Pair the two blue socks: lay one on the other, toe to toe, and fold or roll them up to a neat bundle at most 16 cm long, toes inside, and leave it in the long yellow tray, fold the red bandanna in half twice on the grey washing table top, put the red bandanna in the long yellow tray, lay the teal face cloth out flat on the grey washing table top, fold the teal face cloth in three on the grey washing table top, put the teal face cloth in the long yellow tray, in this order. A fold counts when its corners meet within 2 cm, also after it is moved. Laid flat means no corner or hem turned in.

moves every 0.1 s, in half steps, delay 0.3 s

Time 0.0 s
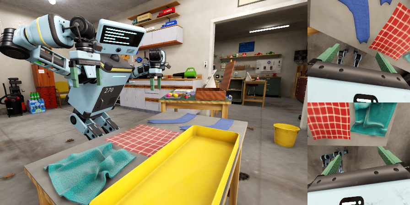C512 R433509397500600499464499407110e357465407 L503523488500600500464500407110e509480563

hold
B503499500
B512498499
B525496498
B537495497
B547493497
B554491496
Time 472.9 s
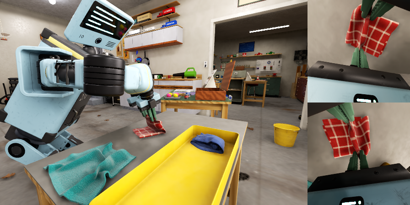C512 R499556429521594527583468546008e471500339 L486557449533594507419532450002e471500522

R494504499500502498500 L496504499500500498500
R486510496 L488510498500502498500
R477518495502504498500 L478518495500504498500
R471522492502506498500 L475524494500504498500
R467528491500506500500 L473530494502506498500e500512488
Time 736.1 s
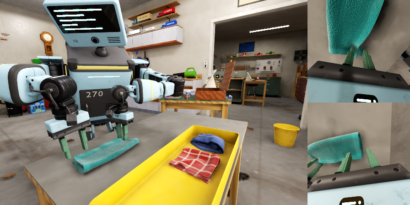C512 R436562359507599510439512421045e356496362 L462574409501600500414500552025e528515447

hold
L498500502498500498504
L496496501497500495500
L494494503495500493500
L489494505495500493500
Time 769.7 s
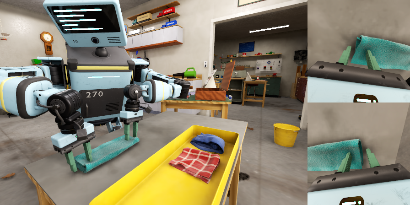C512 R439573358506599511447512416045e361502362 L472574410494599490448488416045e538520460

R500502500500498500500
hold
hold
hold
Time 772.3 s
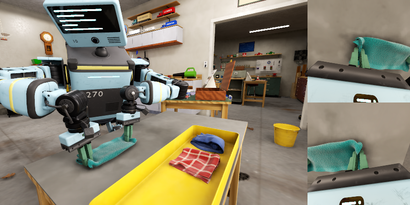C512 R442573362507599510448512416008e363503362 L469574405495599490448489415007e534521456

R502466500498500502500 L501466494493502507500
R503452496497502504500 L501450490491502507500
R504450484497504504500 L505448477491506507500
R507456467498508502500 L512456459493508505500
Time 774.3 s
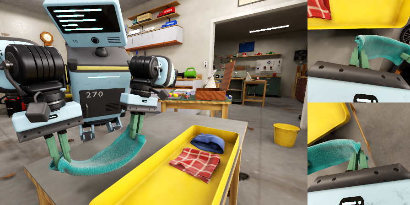C512 R448548323506600507426509433007e382493363 L485549356484598486427479435006e516503436

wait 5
R500496500 L500496500
R500490498 L500490500
R500480498 L500480500
R502476500 L500476500
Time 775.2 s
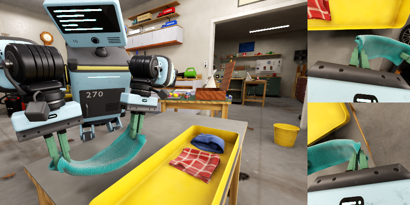C512 R448548322506600506426509433007e382493363 L485548355484598486427479435006e516503436

R500480500 L500480500
R500488500 L500486500
R500494500
hold
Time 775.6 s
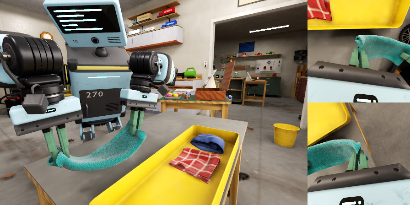C512 R448544322506600506426509433007e382491364 L485545355484598486427479435006e516501436

L500500500
hold
B501500501
B509497507
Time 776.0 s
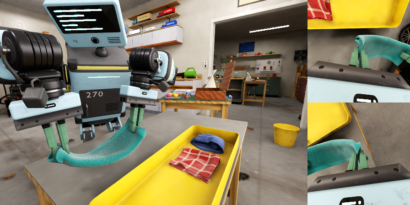C512 R448543322506600506426509433007e382490364 L485543355484598486427479435006e516500436

B522493519
B537488532
B548485540
B552484544
R500500500 B551485544
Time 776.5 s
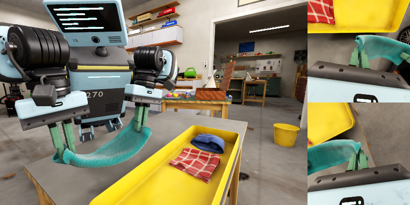C512 R456542318506600506428509431007e386490359 L491542352485598485430478432006e518500434

B545487539
B533490529
B518495516
hold
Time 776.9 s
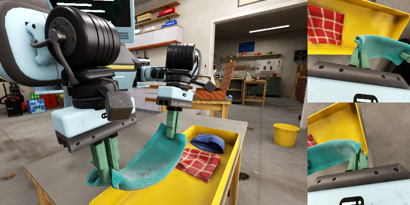C512 R484543303505600507438509422007e409490336 L515543341487598483439479424006e530500427

hold
hold
hold
hold
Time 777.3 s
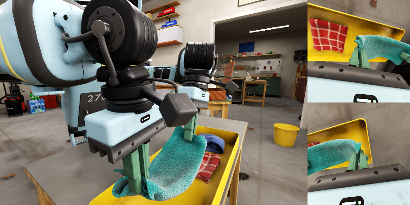C512 R494543299505600507441509420007e421490326 L523543339487598483442479421006e536500424

hold
hold
hold
hold
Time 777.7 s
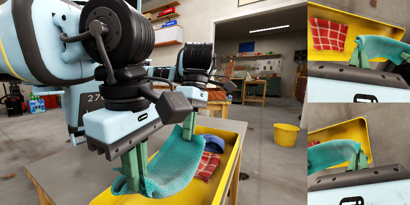C512 R494543299505600507441509420007e420490327 L523543339487598483442479421006e536500425

R500514502 L500514502
R497528504498500502500 L499530504
R495550505494500503500 L499550506
R497564506493500505500 L497564508
R497572506493500505500 L497570506
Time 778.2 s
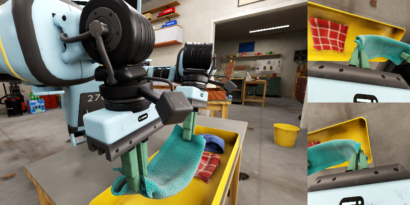C512 R494543300505600507441509420007e420491326 L523544339487598483442479421006e536501425

R497568504494500503500 L499568504502500500500
R498560502 L500562502
R498554498498500502500e512518504 L500554500
R500544498e509514505 L502542500
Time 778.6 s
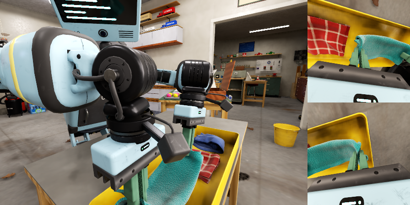C512 R493556301502600503441503420007e420497326 L522557341487598483442479421006e537508426

R500532500498498502500 L502534502
R498522500 L500522502
R498514498 L500514502
R500506498 L500506500
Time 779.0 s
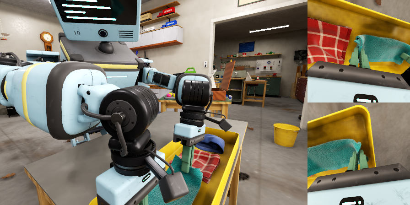C512 R493568301500600501440501420007e421501327 L522568341487598484442479421006e536514427

hold
hold
hold
R500502500500500500503 L502500500500500500505
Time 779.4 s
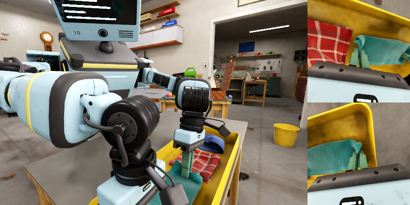C512 R492571300500600500441500419007e422503327 L522572341487598484442479421006e536516427

L504498503
R498500498500500500507 L503498505500500500512
R498498498 L503498505
R498496498500500500504 L505496507500500500506e509492505
R500492500 L507492507
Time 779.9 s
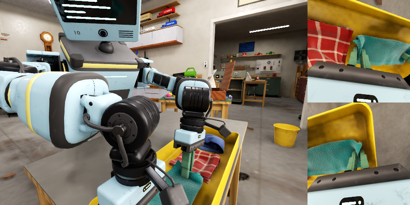C512 R492571300500600500441500419011e422503327 L523572342487598484442479421011e536516427

R500488500 L507486509
R498480498 L507478511500500498500
R498470498 L507468511503500496503
R500462498 L507460509507500495500
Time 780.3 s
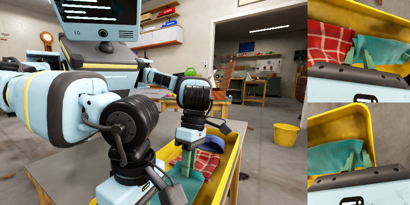C512 R492571300500600500441500419022e421503327 L524571343487598484442479421026e538515429

R500458500 L505458507509500495500
R498464500 L503468505509500495500
R500476500 L502478502507500495500
R500488500 L500490500
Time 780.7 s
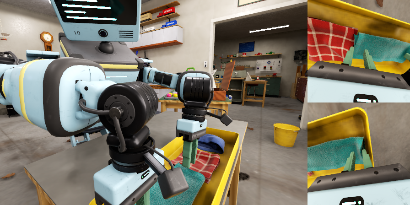C512 R492564300500600500441500419022e421500326 L525564345490598486441482421029e539511429

hold
hold
hold
hold
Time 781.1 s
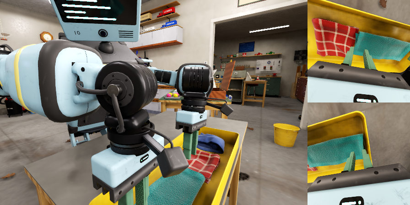C512 R492559300500600500441500419022e420497326 L526559346493599490441488420029e538508427

R500488498500500498503 L502486502500500500503
R498470498502500498510 L501470504502500500512
R490446499504500499500e484468496 L499446510502500498500
R480430501504502499516 L493430519502500498512e513460508
R461420505503502496500 L483420532502500498500
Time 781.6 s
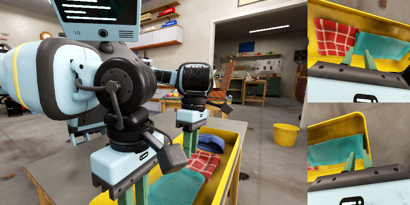C512 R492558300500600500441500419022e420497326 L526558346493599490441488420033e538507427

R444418510503500496519 L471420546502500498513
R429422514504500499500 L460424557505500497500
R420426521504500501512 L453430564505500497508
R413442530 L444444571504500499500e520472527
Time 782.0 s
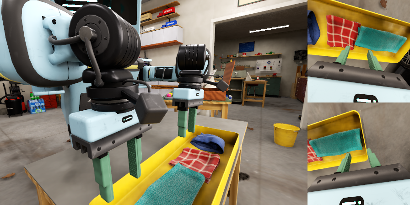C512 R486541300503600502440504420054e413489324 L523542351494600492441490420060e541500429

R408456536502500500505 L439458576504500499504e520466529
R406468539 L435468578e516458527
R411478542e409490503 L435478574e513460522
R431486535 L450488558502500500500e506476513
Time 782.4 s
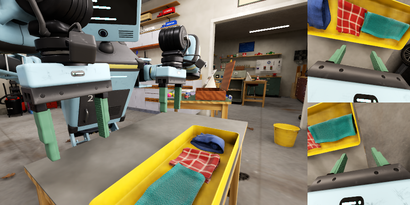C512 R468527305503600504441505420079e394483320 L512528365496600494441493420079e546493435

R457490522 L466492538e503488506
R481498509 L483498518
R494498503
L500502500502500500500
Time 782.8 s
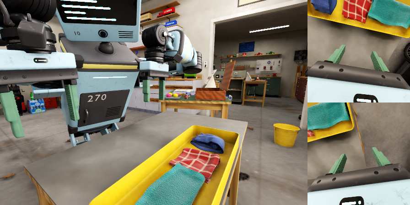C512 R451523313503600504441505420079e375482320 L500523379497600495440494420079e549486440

hold
hold
hold
hold
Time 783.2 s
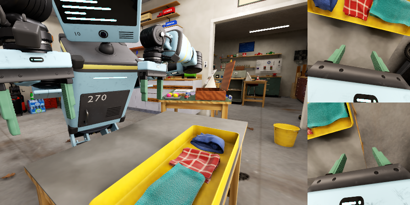C512 R449522314503600504441505420079e373482321 L499523381497600496441495420079e549485440

hold
hold
hold
hold
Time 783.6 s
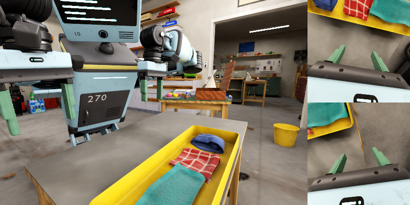C512 R449522314503600504441505420079e373482321 L499523381497600496441495420079e549485440

hold
hold
hold
hold
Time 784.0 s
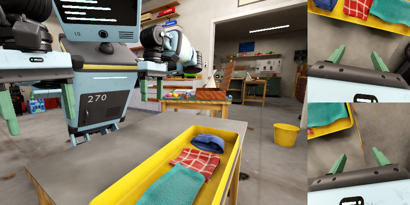C512 R449522314503600504441505420079e373482321 L499523381497600496441495420079e549485440

done
